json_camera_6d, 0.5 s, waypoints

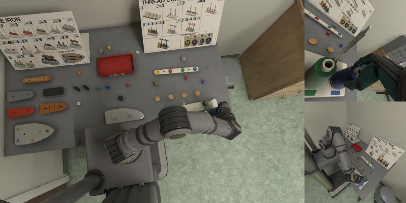R 331 47 1001, 0 20 98, 32 -93 19, 36, tips 14 14 105, 18 63 105, 3 62 106. Base. Camera 1095, 0 -20 -98
{"arm": {"position": [0.331, 0.047, 1.001], "rotation": [-0.946, -0.318, 0.059, 0.323, -0.928, 0.186], "gripper": 0.036, "thumb": [0.014, 0.014, 0.105], "index": [0.018, 0.063, 0.105], "middle": [0.003, 0.062, 0.106]}, "base": [0.000, 0.000, 0.000]}

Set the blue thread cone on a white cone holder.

{"arm": {"position": [0.330, 0.048, 1.008], "rotation": [-0.946, -0.318, 0.060, 0.323, -0.928, 0.186], "gripper": 0.043, "thumb": [0.014, 0.010, 0.105], "index": [0.018, 0.066, 0.106], "middle": [0.003, 0.065, 0.106]}, "base": [0.000, 0.000, 0.000]}
